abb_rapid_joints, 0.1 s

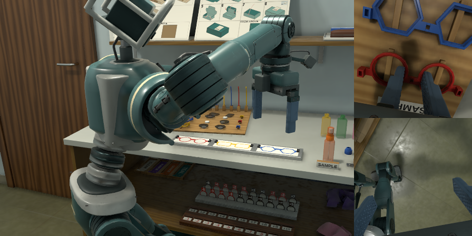R joints 36 117 -9 125 -54 100 -152, 252 -386 1087, 0 0 -100, -2 -100 0, 110. L joints 81 70 -91 70 -90 80 -132, 466 534 829, 0 0 -100, -75 67 0, 26. Torso joints 332. Base. Camera -291 -1014 1365, 40 86 -31, 90 -44 -5
T_ROB_R: MoveAbsJ [36.1,117.4,-8.9,124.8,-54.4,100.0,-151.6], vmax, fine, tool0;
T_ROB_R: g_MoveTo 110.0;
T_ROB_L: MoveAbsJ [81.0,70.4,-90.8,70.4,-89.7,80.5,-131.8], vmax, fine, tool0;
T_ROB_L: g_MoveTo 25.7;
Set_torso [331.9];
Set_base [0.0,0.0,0.0];

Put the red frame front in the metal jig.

T_ROB_R: MoveAbsJ [36.2,117.4,-9.0,124.8,-54.4,100.0,-151.7], vmax, fine, tool0;
T_ROB_L: MoveAbsJ [82.6,70.9,-90.1,71.5,-90.0,82.7,-131.2], vmax, fine, tool0;
T_ROB_L: g_MoveTo 21.9;
Set_base [-0.2,0.1,0.0];
